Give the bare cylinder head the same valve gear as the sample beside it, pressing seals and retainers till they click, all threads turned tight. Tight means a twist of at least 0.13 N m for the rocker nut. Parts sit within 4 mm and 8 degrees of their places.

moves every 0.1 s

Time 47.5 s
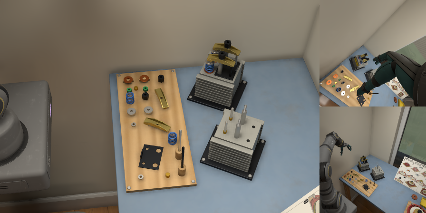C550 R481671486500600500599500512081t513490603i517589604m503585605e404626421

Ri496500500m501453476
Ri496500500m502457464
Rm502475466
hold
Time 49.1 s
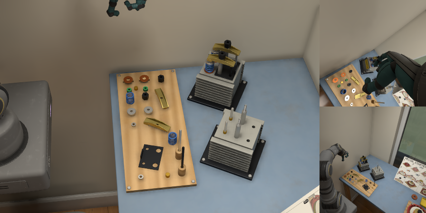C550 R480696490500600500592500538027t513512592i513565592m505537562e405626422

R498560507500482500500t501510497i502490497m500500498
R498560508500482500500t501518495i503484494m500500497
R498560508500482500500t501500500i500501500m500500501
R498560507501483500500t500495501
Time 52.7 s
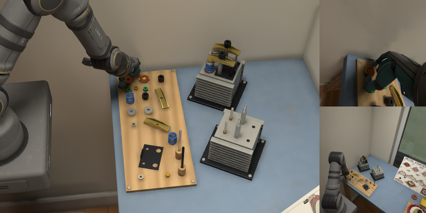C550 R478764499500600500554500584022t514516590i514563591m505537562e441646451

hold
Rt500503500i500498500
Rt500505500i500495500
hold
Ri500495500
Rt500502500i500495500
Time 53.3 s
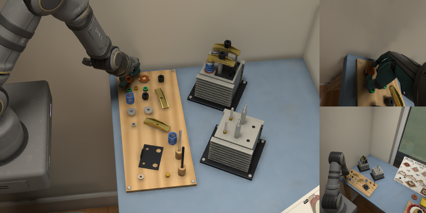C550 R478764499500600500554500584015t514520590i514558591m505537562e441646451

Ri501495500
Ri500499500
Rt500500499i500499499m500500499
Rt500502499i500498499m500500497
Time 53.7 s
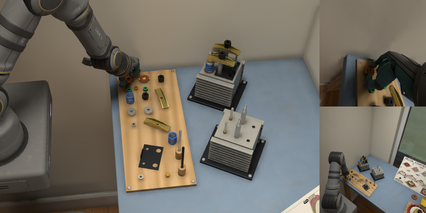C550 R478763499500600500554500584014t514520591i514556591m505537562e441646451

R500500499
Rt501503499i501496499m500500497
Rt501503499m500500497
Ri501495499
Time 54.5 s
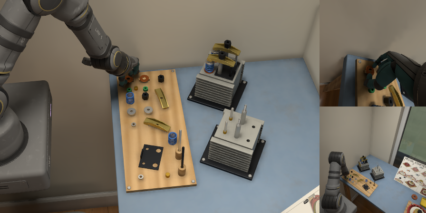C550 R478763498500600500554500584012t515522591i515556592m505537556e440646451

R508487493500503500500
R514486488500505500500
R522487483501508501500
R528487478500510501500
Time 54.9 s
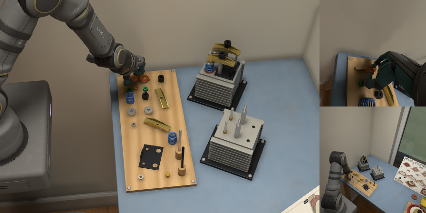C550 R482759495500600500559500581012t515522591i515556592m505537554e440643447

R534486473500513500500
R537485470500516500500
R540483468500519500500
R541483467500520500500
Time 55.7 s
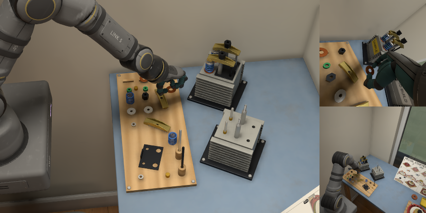C550 R509747473500600500590500544012t515522591i515556592m505537554e441640438

R529485476500522500500
R527486478500522500500
R525487480499522500500
R524488481499522500500
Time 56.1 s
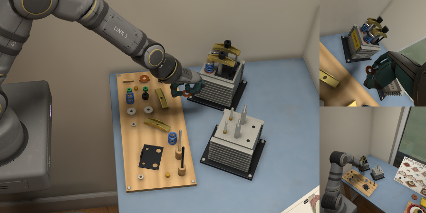C550 R519742465499600500598500518012t515522591i515556592m505537554e440640442

R523488482499522500500
R522487482500522499500
R520488483500522499500
R518488485500521499500
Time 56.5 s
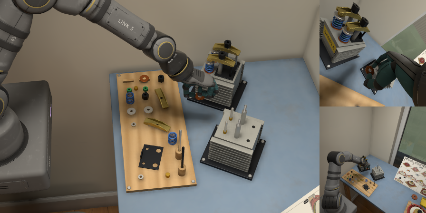C550 R526738459500600501600500490012t515522591i515556592m505537554e439643448

R517489486499521500500
R517489486499522500500t499502499i501495497
R516490487500522500500
R515490488500522500500
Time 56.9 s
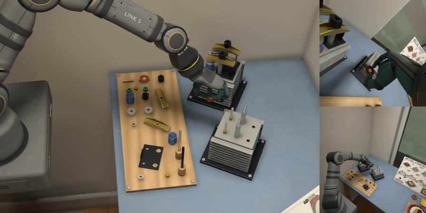C550 R532734455500600500593500464012t515521591i515556591m505537554e439647453

R514490488500522500500
R514490488499522500500
R513491489500522500500
R512492490500521500500
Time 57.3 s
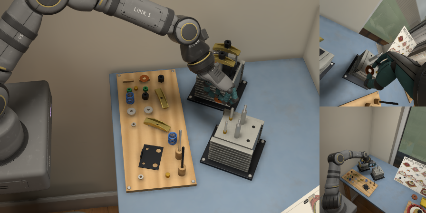C550 R537731451500600500580501440012t514521591i515556591m505537554e442652457

R511494490500521500500
R511496491499521500500
R511497491500522499500
R510498492500521499500
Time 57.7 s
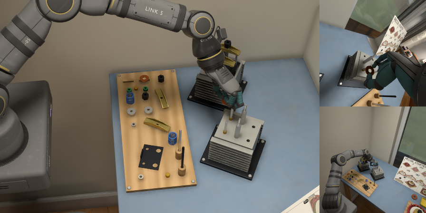C550 R541729448500600500561500421012t514521591i515556591m505537554e447659458

R508498492500519500500
R507499493500516500500
R506499495500514500500
R505499496500512500500
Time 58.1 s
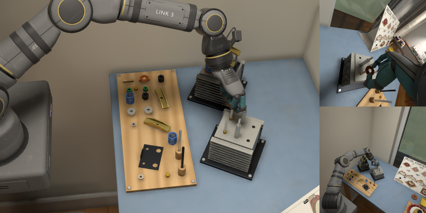C550 R543729446500600500544500410012t514521591i515556591m505537554e452665457

R503499496500509500500
R502500497500506500500
hold
R501500499500502500500
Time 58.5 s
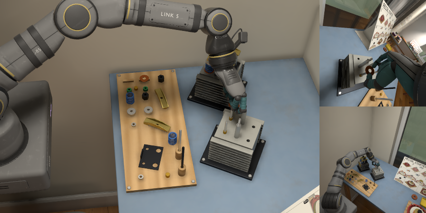C550 R544729445500600500537500407012t514521591i515556591m505537554e455669456

hold
hold
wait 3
R499500498501500498500
R498501497503500495500
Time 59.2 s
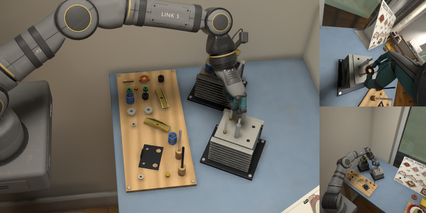C550 R544729445500600500536500407012t514521591i515556591m505537554e455669456

R497502497503500493500
R497502497503500493500
R498503497
R499503498
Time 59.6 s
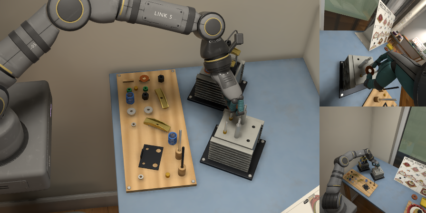C550 R543730444509600504536500407012t514521591i515555591m505537554e451665458

R500504499
R500505499
R500506499
R500508499
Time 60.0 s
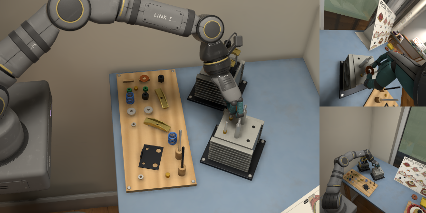C550 R543732444509600504536500407012t514521591i515555591m505537554e451665458

R500511500
R500514499
R500516499
R500516499
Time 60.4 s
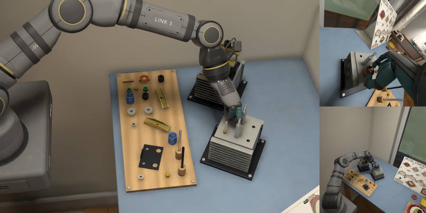C550 R543737444509600504536500407012t514521591i515555591m505537554e452667459

R500514499
R500512499501500500500
R500509499
R500507499
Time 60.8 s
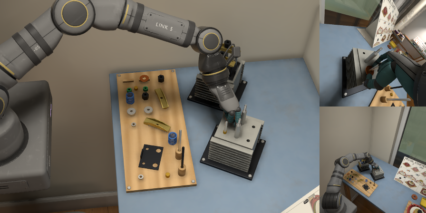C550 R543741444509600504537501407012t514521591i515555591m505537554e453669459

Rt499503498i500496499
hold
hold
Ri500497499
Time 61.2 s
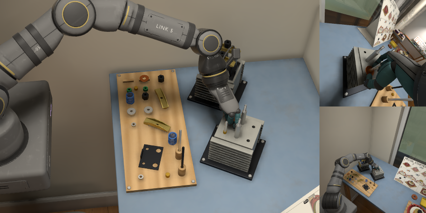C550 R543742444509600504537501407012t514521591i515555591m505537554e453670459

Rt500501500i500499500
Rt500499500i500501500
Rt500498500
Rt500497500i500503500
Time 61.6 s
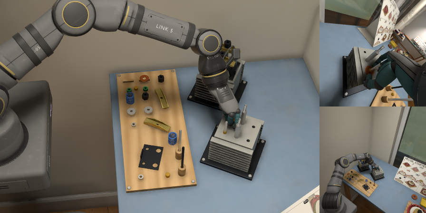C550 R543742444509600504537501407013t514521591i515555591m505537554e453670459

Rt500497500i500504500
Ri500505500
Rt500498500
Ri499505500
Rt499499500
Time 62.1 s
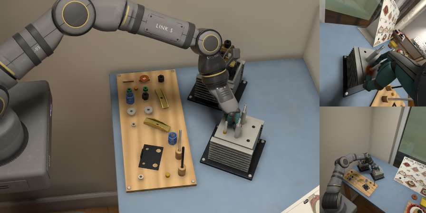C550 R543742445509600504537501407018t514518591i515558591m505537554e453670459

hold
Ri499504500
hold
Rt500499501
Ri499504500
hold
R500498496
R500493496
R500485496
R500474496i499504500
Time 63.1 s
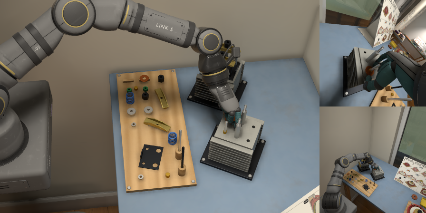C550 R543741445508600504537501407019t514517591i514560591m505537554e453669459

R500467496500500500500t500501500
R499466496500495500500
R500469498500489500500
R499477499500484500500
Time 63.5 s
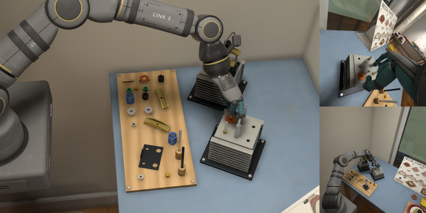C550 R543730444508600504542501409020t514517591i514563591m505537554e450663458

R499485500500481500500t500500499i500499500m500500504
R499492501500479500500i500498500m500500505
R499494501500478500500m500499506
R499495502500478500500t500501500i500498500m500500505
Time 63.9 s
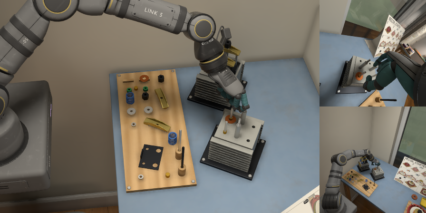C550 R543726445507600506563500423020t514517590i514562591m505537559e446655455

R498495501499478501500
R497496502500478501500
R497497502500478500500
R496500503500479500500
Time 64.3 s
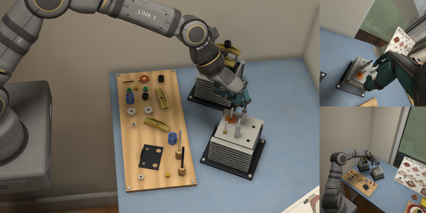C550 R542724446504600507582500443018t514518591i514561591m505537562e444649451

R496502503500479500500
R495505505499478501500
R494507505500478501500
R493508506500478500500
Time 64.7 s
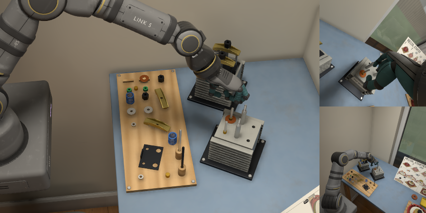C550 R540726447502600507594501467018t514518591i514560591m505537562e443644445

R493509507500479500500
R492510508499478500500
R490510509499478500500
R489511510500478500500
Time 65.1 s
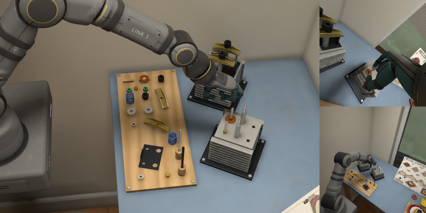C550 R537730450500600506600500493018t514518591i514560591m505537562e444642437

R488510512500478500500
R486512514500478500500
R485512516500478500500
R482513518500479500500
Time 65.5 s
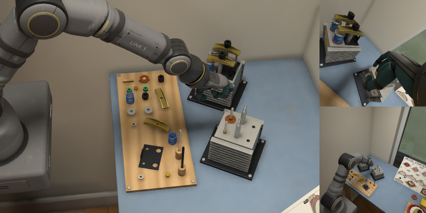C550 R533733455499600505598500517018t514518591i514560591m505537562e446641428

R480514520499478500500
R476515524499478500500
R473516527499478500500
R468518532500479500500
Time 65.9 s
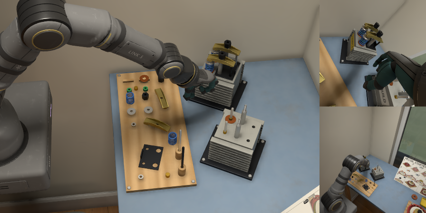C550 R524739464498600503589500546018t514518591i514560591m505537562e448643422

R464519536500480499500
R460520540499482499500
R459519542499485499500
R459518542499488500500
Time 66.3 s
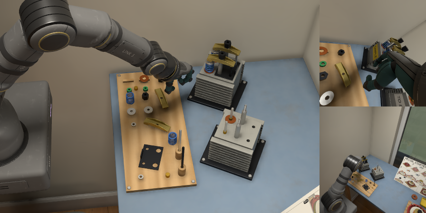C550 R511746478499600501576500565018t514518591i514560591m505537562e449644424

R460517539500491500500
R463514536500494500500
R467513532500496499500
R473510528
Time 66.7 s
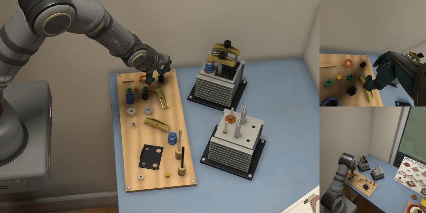C550 R499751490499600501570500572018t514518591i514560591m505537562e447644435

R477508523
R483505517499499500500
R488504511
R493502506
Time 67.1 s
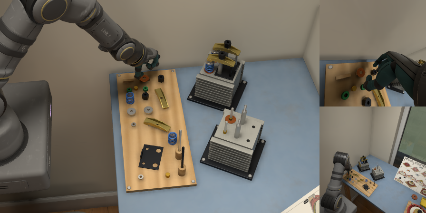C550 R490754499500600500568500573018t514518591i514560591m505537562e444644443

R496501503
hold
hold
hold
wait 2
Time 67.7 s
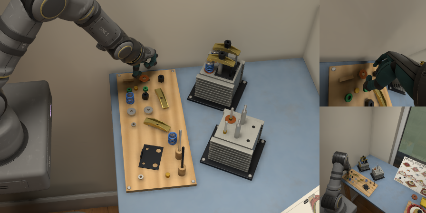C550 R489755500500600500568500573018t514518591i514560591m505537562e443644444

R500504499t500497500i500503500
R500509500
R500514500
R500515500t500499500
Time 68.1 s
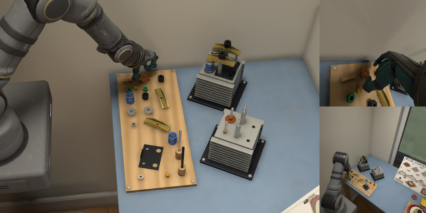C550 R489758500500600500568500573022t514516591i514563591m505537562e444646445

R500514499
R500512499
R500510499
R500507500
